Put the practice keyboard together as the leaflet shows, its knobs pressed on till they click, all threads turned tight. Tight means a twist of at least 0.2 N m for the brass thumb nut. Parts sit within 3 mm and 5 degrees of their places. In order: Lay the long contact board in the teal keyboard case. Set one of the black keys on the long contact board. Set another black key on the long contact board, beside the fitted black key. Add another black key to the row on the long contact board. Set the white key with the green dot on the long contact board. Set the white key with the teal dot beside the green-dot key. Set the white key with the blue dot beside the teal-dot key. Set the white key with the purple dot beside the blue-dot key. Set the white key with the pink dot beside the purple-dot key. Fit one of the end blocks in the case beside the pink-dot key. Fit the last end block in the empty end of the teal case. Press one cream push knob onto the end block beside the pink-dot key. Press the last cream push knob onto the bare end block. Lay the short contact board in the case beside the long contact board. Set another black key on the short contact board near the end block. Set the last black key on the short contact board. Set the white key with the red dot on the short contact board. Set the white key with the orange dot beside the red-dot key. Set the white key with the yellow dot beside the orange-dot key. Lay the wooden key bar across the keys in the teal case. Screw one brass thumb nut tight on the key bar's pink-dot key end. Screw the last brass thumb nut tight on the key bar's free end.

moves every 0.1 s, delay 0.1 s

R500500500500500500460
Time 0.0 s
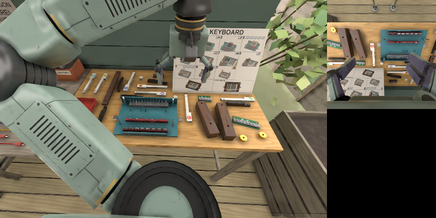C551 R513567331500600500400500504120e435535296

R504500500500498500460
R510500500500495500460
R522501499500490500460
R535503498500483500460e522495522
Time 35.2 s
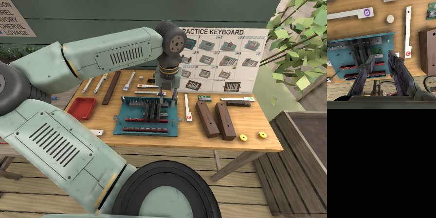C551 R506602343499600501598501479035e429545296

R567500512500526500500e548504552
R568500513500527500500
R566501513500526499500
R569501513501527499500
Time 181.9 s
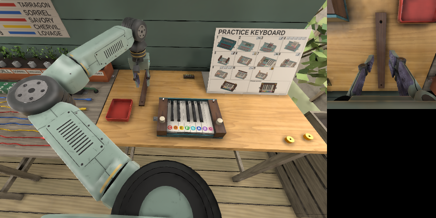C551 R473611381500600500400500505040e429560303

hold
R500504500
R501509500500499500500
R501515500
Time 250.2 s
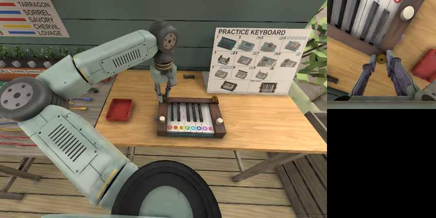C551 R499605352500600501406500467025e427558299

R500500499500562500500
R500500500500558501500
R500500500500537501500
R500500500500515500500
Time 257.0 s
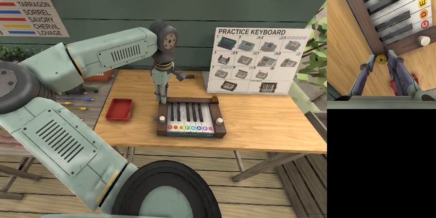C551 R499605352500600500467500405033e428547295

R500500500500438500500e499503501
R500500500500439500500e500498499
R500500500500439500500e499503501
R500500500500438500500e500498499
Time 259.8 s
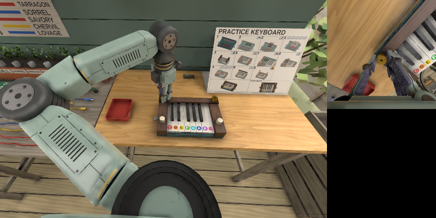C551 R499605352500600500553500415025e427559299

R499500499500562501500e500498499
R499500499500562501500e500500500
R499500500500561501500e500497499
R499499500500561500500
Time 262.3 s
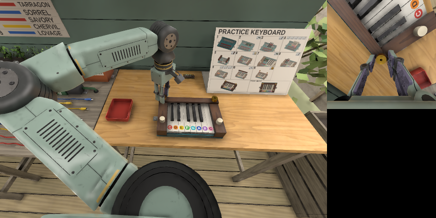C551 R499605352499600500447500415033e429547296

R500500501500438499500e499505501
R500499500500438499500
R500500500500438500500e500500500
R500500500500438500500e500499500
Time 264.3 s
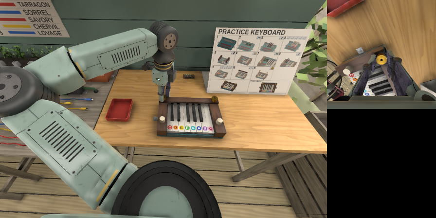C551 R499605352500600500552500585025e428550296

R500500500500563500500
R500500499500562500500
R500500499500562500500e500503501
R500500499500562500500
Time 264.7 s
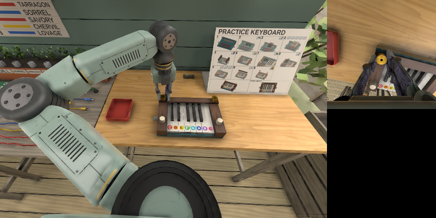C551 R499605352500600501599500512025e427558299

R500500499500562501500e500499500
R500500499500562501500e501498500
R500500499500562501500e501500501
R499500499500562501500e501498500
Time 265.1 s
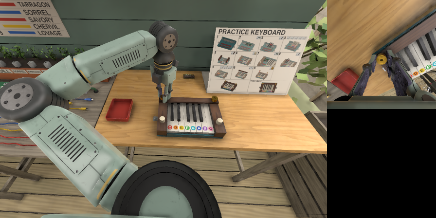C551 R499605352500600501571500429025e427558299

R499500499500562501500
R499500499500561501500e500497499
R499500500500562501500e500496499
R499500500500562501500
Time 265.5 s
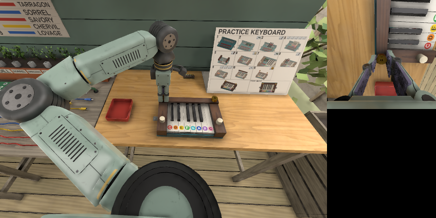C551 R499605352500600500488500401025e427559299

R499500500500562501500e500497499
R499500500500561501500
R499500500500562501500e500494498
R499500500500562501500e500497499
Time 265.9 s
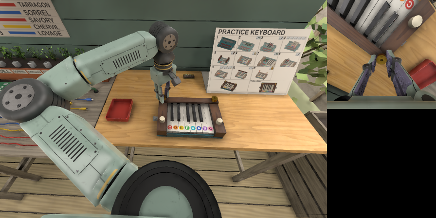C551 R499605352500600500415500448025e427559299

R499500500500562501500e500500500
R499500500500562501500e500500500
R499499500500558501500
R500499500500537501500
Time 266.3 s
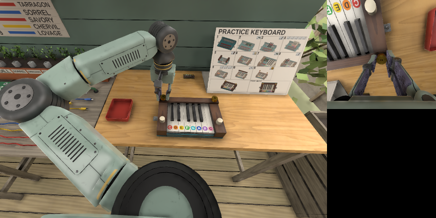C551 R499605352500600500406500533025e427559299

R500499500500515501500
hold
hold
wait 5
R499498500500475500510e501487496
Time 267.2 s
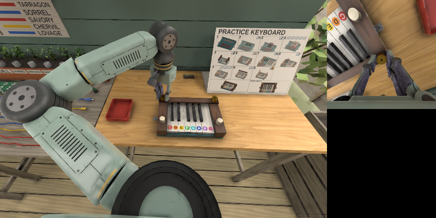C551 R499605352500600500415500553025e427561300

R499499500500450500508
R499499500500438501500
R500500500500439500500
R500500500500438500500
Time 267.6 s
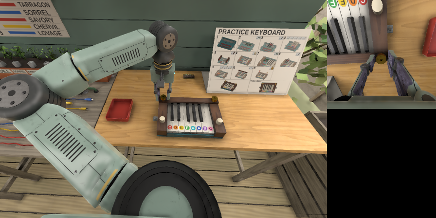C551 R499605352500600500400500500033e427554298

R500499500501438500500
R500500500501438500500e502491497
R500500500500439500500e500496498
R500500500500438499500e500503501
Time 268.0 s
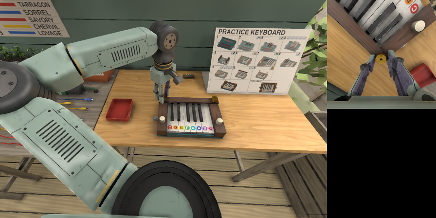C551 R499605352499600501439500421033e428547296

R500499500500444500467
R500500500500475500500
R500500500500510500500
R500501500500528500500
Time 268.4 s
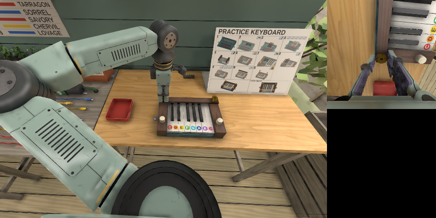C551 R499605352500600500503500400028e429546295

R501501500500532500500
R501501499500532500500
R500501499500532500500
R500501499500532500500
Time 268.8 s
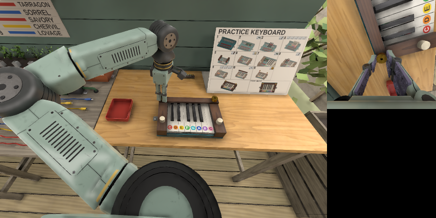C551 R499605352500600501462500407025e428551297

R500501499499531500500
R500500499499524500500
R499500499500516500500
R499500500500512500500
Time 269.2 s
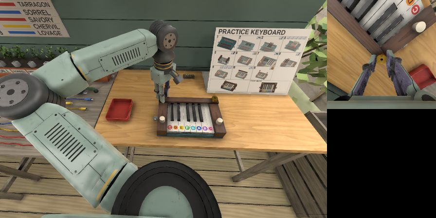C551 R499605352500600500429500430025e427555298

R499500500500511501500
R499500500500511501500
R499500500500511500500
R499500500500511500500
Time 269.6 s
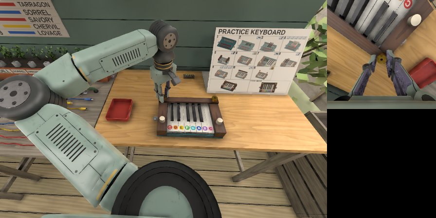C551 R499605352500600500419500441025e427556299

R500500500500497500500
hold
hold
hold
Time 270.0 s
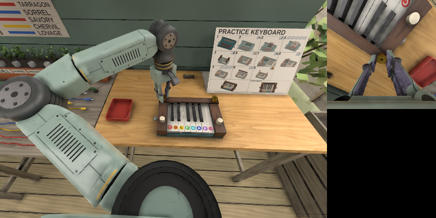C551 R499605352500600500418500443025e427557299

hold
R500500500500499500510
R500500500500499500508
hold
hold
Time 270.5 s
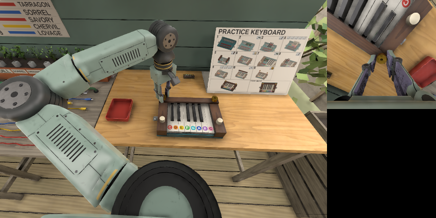C551 R499605352500600500418500443031e427557299

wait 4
R500501500
hold
hold
hold
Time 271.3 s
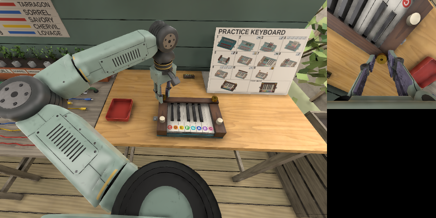C551 R499605352500600500418500442033e427557299

R500492500
R500483499500500500540
R496471494500500501540
R492461487500500501540
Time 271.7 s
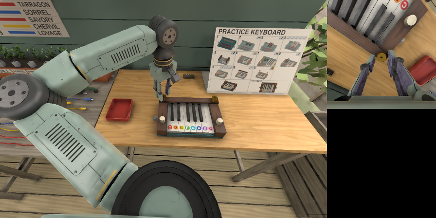C551 R499600352500600500418500442034e427555298

R485455478500500500540
R482457472500500500537
R485466476
R491478485
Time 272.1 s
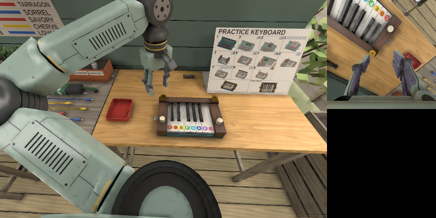C551 R493582343500600501418501442065e425548290

R496489494
hold
R500500500499500500500
hold
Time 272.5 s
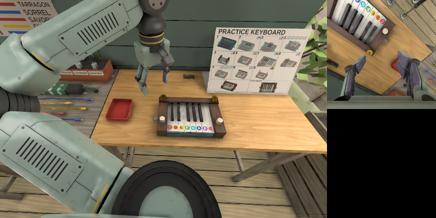C551 R491578340500600501418500442080e424546287

R501500500500500500460
R506500501
R514500502
R528500504
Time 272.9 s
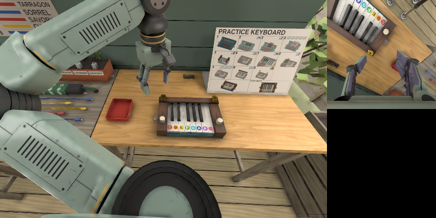C551 R493578340500600501418500442073e424546288

R541500506
R552500508e530482532
R557501509e537482535
R561502510e541484536
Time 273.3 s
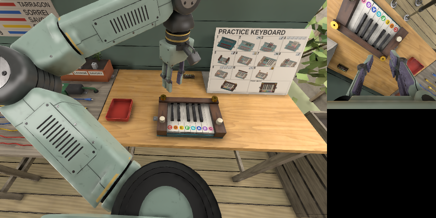C551 R511578343499600500418500442040e433541298

R562505510500500499500e543497541
R562513510e545509544
R562524509
R556532508
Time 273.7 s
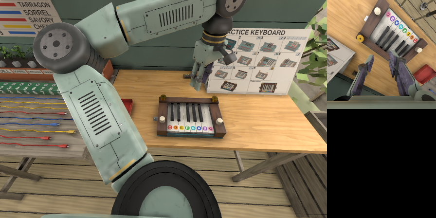C551 R537582347499600500418499442040e452538315

R547533507
R535527506
R521518504
R509508502
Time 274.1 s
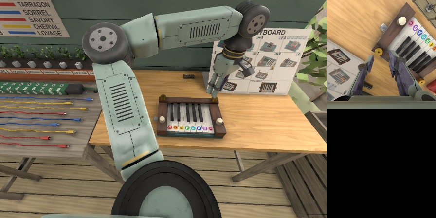C551 R555594350499600500418499442040e468542326

hold
hold
hold
R500506500
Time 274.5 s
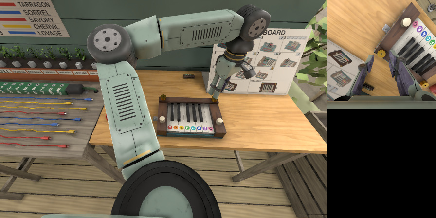C551 R556595350500600500418500442040e469543327

R500512500
R500517500
R500517500
R500516500
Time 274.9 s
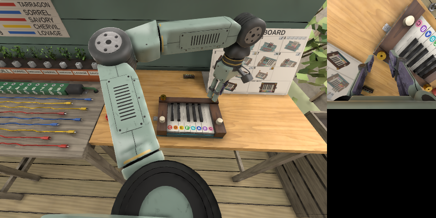C551 R556601350500600500418500442040e469545328

R500513500
R500508500
R500504500
hold
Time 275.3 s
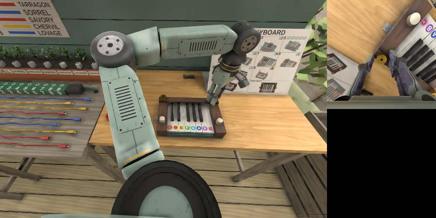C551 R556605350500600500418500442040e468547329

hold
R500500500500500500460
hold
hold
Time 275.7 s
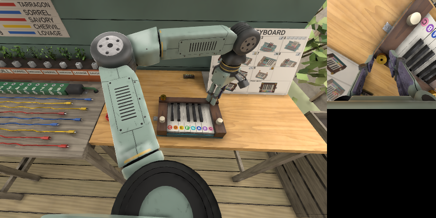C551 R556605350500600500418500442036e468547329

hold
hold
hold
hold
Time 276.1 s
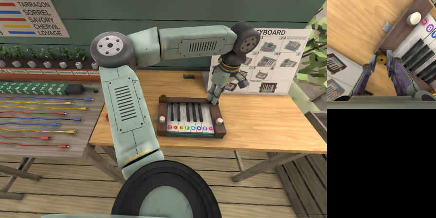C551 R556605350500600500418500442025e468547329

hold
R500500500500502500500
R500500500500503500500
R500500500500505500500
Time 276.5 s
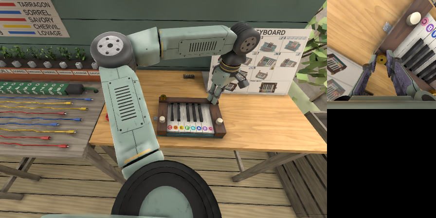C551 R556605350500600500418500443025e468548329

R500500500500506500500
R500500500500506500500
R500500500500506500500
R500500500500506500500
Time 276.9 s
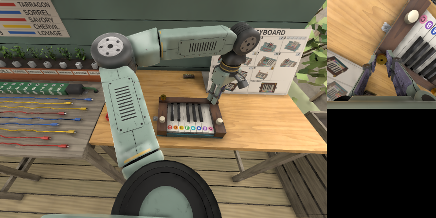C551 R556605350500600500414500448025e468548329

R500500500500505500500
R500500500500504500500
R500500500500504500500
hold
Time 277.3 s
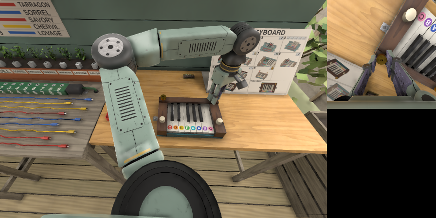C551 R556605350500600500412500452025e468549329

hold
R500500500500501500510
R500500500500501500508
hold
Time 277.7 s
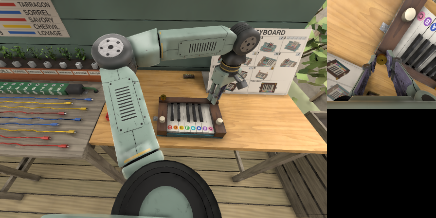C551 R556605350500600500411500454028e468549329

hold
hold
hold
R500492500
R500483499500500500540
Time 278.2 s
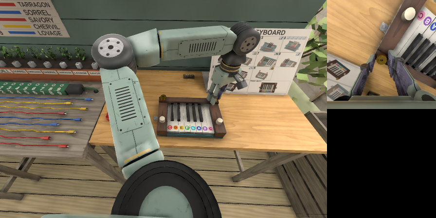C551 R556605350500600500411500454033e468549329

R503469494500500500540
R507460486500500500540
R513454475500500500540
R517455469500500500537e517487500
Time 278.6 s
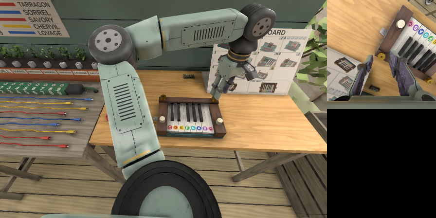C551 R558591346500600500411501454047e470544328

R513466476e516496503
R508477486
R503489495
R501496498
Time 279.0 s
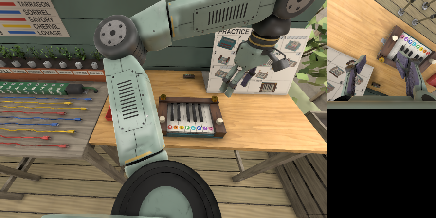C551 R563578337500600500411501454080e475539327

hold
hold
hold
hold
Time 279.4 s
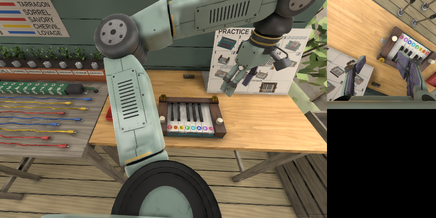C551 R563578337500600500411500454080e476538327

hold
hold
hold
hold
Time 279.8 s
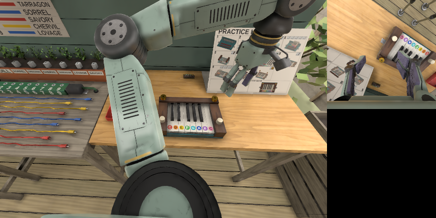C551 R563578337500600500411500454080e476538327

done
